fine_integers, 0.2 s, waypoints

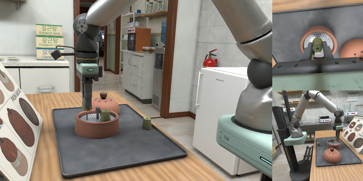R 522 -225 103, 0 0 -100, 2 -100 0, 27. Camera 631 460 298, -36 -91 -22, -93 36 5
52176,-22455,10327,31409,337,1,2743

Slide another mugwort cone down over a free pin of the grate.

52098,-22391,9127,31411,336,-4,2503
